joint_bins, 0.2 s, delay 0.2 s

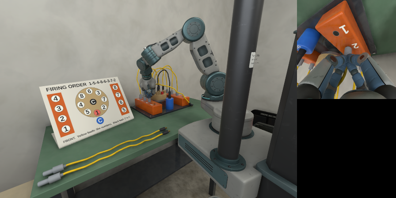R joints 21 -83 18 108 47 42 -3, 550 160 130, 49 -25 -84, 79 53 31, 0, tips 0 -6 159, 10 0 159, 0 12 158, -11 0 157. Torso joints 577. Base. Camera -284 476 355, 90 -33 -27, -36 -93 -5

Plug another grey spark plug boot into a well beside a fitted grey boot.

128 128 128 128 128 128 128 0 128 128 128 128 128 128 128 128 128 128 128 128 128 128 128 128
